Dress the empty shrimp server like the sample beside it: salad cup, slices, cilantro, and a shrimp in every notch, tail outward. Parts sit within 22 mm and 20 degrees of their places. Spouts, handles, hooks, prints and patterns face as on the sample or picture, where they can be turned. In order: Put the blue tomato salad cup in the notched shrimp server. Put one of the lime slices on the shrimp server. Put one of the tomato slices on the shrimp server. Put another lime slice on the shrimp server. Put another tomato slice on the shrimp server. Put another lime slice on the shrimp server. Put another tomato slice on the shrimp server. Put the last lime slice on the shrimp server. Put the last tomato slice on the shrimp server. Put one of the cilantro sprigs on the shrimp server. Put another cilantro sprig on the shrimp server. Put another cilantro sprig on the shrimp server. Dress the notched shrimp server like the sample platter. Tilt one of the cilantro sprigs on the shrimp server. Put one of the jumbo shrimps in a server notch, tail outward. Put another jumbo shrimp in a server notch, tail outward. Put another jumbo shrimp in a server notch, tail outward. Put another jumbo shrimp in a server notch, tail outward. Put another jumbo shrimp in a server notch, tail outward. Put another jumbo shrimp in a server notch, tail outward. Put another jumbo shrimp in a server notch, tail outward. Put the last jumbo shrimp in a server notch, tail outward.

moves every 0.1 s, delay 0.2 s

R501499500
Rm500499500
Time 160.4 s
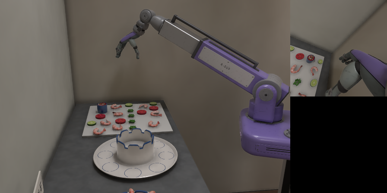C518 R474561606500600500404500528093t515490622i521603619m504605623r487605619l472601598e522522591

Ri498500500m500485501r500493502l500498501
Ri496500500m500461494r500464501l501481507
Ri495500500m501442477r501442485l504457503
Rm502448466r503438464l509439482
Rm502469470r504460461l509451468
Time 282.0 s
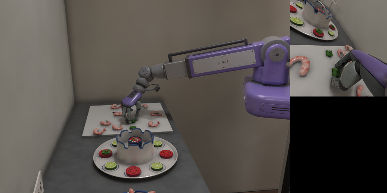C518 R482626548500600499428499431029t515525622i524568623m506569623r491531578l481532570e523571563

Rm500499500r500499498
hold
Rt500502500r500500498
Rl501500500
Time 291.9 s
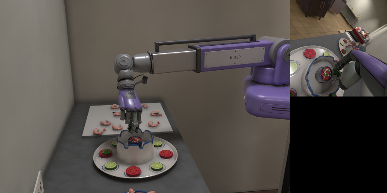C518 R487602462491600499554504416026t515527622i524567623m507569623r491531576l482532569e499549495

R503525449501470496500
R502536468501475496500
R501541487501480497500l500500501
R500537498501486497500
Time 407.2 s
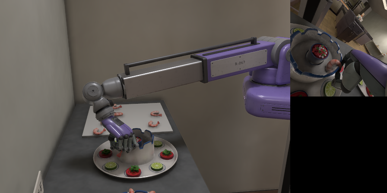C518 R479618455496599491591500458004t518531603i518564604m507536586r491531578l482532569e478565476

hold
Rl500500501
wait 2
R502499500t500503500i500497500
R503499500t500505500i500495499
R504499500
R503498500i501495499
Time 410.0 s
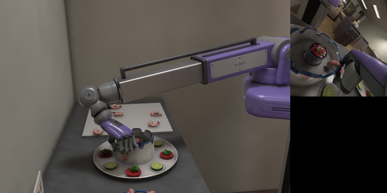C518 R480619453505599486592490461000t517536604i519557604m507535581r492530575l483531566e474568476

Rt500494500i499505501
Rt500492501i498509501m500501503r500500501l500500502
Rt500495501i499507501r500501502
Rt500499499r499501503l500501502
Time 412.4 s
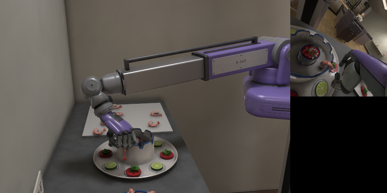C518 R478611451494599491590501456008t518528604i518567605m507536586r491532578l482532570e478557475

R473493556502534502500
R473497557502537502500
R474499555501538501500
R474501554500539500500
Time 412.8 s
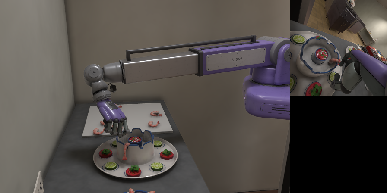C518 R467607472488599497564505423010t518527604i518568605m507536586r491532578l482532570e478554498

R474505553500539499500
R475508552499538498500
R474515553498538496500
R475520552497536496500
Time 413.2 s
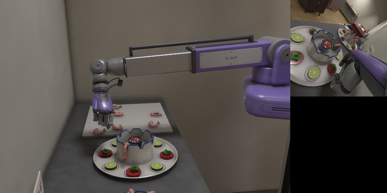C518 R458609490489599502523505403010t518527604i518568605m507536586r491532578l482532570e479556521

R477524547496531496500
R481524539497524496500
R486521528498517496500
R492517518499511497500
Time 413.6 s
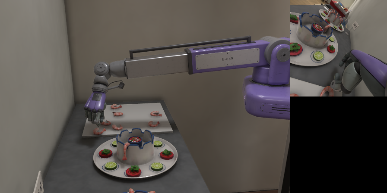C518 R448618511497600501475500403010t518527604i518568605m507536586r491532578l482532570e478564538

R496509510
hold
hold
R502499500
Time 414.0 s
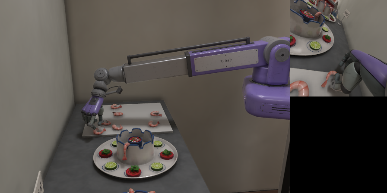C518 R445623516500600500465500406010t518527604i518568605m507536586r491532578l482532570e476569542

hold
hold
R501505500
R501512501500498500500
R502516501
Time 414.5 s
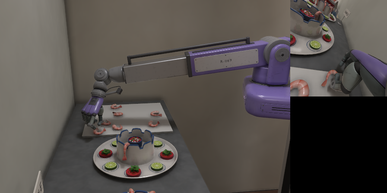C518 R445624516500600500466500406010t518527604i518568605m507536586r491532578l482532570e476569542

R501515501500498500500
R501512500
R501509500
R502505501
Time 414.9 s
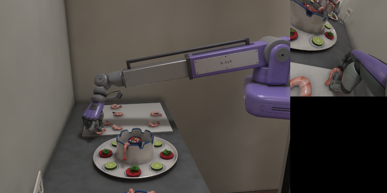C518 R445630516501600500468500405010t518527604i518568605m507536586r491532578l482532570e475575542

hold
R501499501
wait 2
Rt500503501i500497500
Rt500505501i500495500
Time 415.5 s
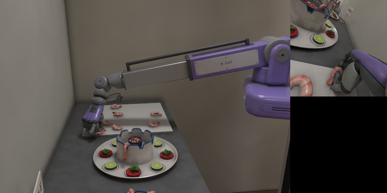C518 R445631516501600500468500405010t517528604i518568605m507536586r491532578l482532570e475576542

Rt500504500
Rt500503500i500495499
Ri500500499
Rt500502500i500501500
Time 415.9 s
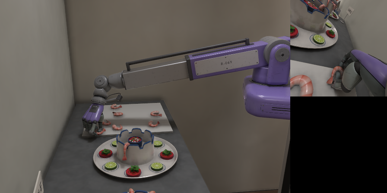C518 R445631516501600500468500405004t517531604i518564605m507536586r491532578l482532570e475576542

Rt500503500
Rt500504500
hold
hold
Rt501503500
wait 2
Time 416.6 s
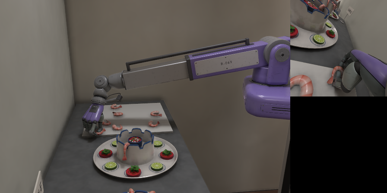C518 R445631516501600500468500405001t517535604i518566605m507536586r491532578l482532570e475576542

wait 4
Rt500502500
Rt500499499i500498499
Rt501502498i501495498m500499497r501499496l501500498
Rm500498496l502499496
Rm500498496r500499496
Ri500496498m500498496r500499496l501499496
Rm500498496r500499496l501499496
Rt500503499m500499496r500499496
Rm500499496r500499496l501500497
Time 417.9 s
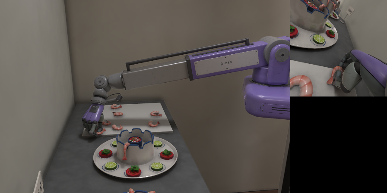C518 R445631516501600500468500405000t518535603i518563604m507534581r492530573l483531564e475576542

Rm500499496r500499496
hold
R501495501m500500497r500499496l500501498
R502490500
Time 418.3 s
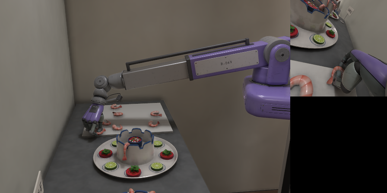C518 R445631516501600500468500405000t517536603i518563604m507532576r492529570l484530561e475576542

R504481497500501501500
R508473492500502501500m500500498r500500498
R517464482500506500500t500502499i500499500m500500501r500501499l501500502
R526458471500510500500m500501502r500501500l500500503
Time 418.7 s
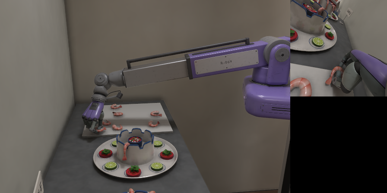C518 R446625514500600500467500406000t517536604i518563604m507533574r492528567l483531559e477571541

R534458461500515500500m500501503r500501501l500500504
R538463456499518500500t501502499m500501503r499500501
R542472452499520500500
R544481449499521500500i501497499
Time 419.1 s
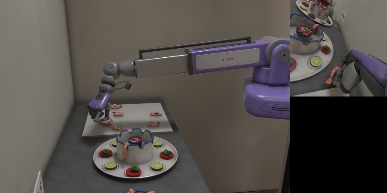C518 R460609498500600500447500415000t517536604i518563605m507533577r492529569l483531562e494557528

R545488447500521500500t500503499m500500499r500500498
R545493447500521500500t500503498i500496498m500499498r500500497l501500500
R544497448499519500500t500504498m500499497l501500499
R543499450499517500500m500499497r500500496l501500498
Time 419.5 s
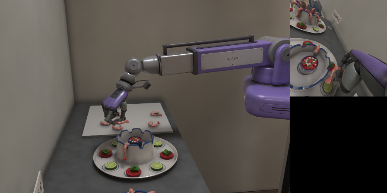C518 R475605480500600501428500431000t518536604i519562604m507533576r492529569l482531562e517553507

R538500456499514500500
R532501464499510500500r500500497
R523502473499507500500
R516503482500504500500
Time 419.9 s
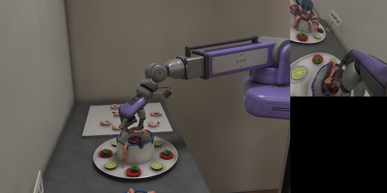C518 R490605462500600500415500447000t518536603i518562604m507532574r492529567l483531559e535553491

R509502491500502499500
R504501497
Rt500502499i500498500l501500501
Ri500499500m500501502r500500501l501500502
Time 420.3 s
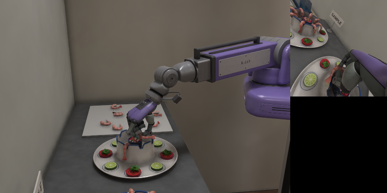C518 R494606457500600500413500450000t518537604i518562604m507532574r492529566l483531559e539554486

Rm500501503r500500502l501500503
Rm500501503l501500504
Ri500498499m500500503r499501501
hold
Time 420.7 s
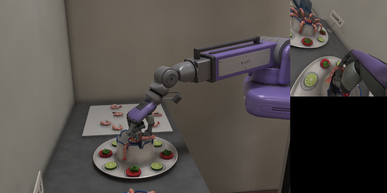C518 R494606457500600500413500450000t518536604i518563605m507533576r492529569l483530562e539554486

hold
R500505502500495501500
R500512502500491501500
R500514502500492500500
R500511501500495500500
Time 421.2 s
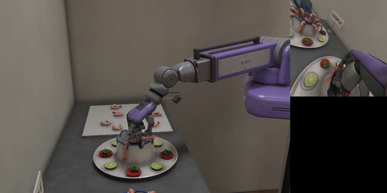C518 R494608457500600500416500447000t518536604i518563605m507533578r492530570l483531562e538556487

R501505501
hold
hold
hold
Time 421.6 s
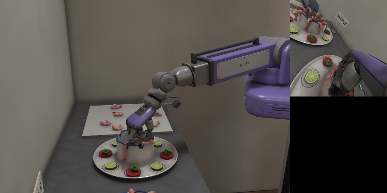C518 R494612457500600500419500441000t518536604i518563605m507533578r492530570l483531562e537558488

Rt500502499r500500499l500500501
Rt500501500i500499500r500500499
Rt500499500i500501500r499500500l501500500
Rr499500500l501500500
Rt500499500i500501500r500500499
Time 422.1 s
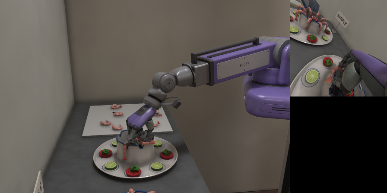C518 R494612457500600500419500441000t517536604i518563605m507533578r492530570l482530563e537558488

Rt500498500i500502500r501500500
Rt500495501i499503500m500500502r500500501l500500501
Rt500493501i499504500m500501503r500501503l500501505
Rr499500504
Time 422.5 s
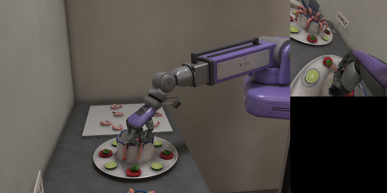C518 R494612457500600500419500441001t517534604i518565605m507533578r492530571l483530562e537558488

Rm499501503r500500504l500501505
Rt500498499m499501503r500501503l500501505
Rt500499499m499501503r500501503l500501502
Rm500501503l500501502
Rm500501503l500501502
